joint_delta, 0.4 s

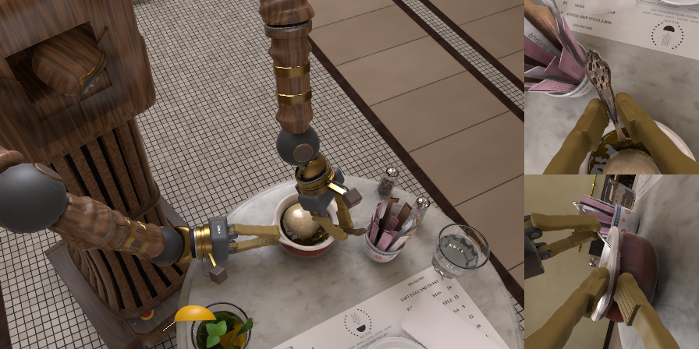R joints 83 -13 25 74 -46 62 -104, 504 160 64, 54 84 -5, -3 -5 -100, 7. L joints 119 6 9 96 -124 -20 131, 593 257 100, 53 15 -83, 27 -96 0, 9. Torso joints 440. Camera 788 -149 863, -42 40 -82, 66 75 3

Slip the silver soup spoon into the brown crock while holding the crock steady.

R501500500501501500499493 L498483484489539527479491
